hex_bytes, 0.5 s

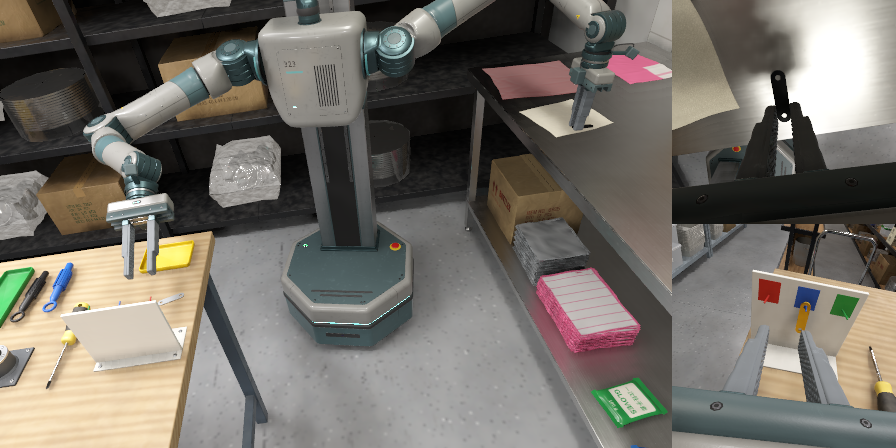R -476 605 660, 15 38 -91, -99 -1 -16, 35. L 604 657 1165, -6 100 -1, 7 0 -100, 15. Base. Camera 736, -7 63 78, 99 12 0

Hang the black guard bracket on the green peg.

8005FB69F99D756760BA526BA247D38124E38D6FFF800800800
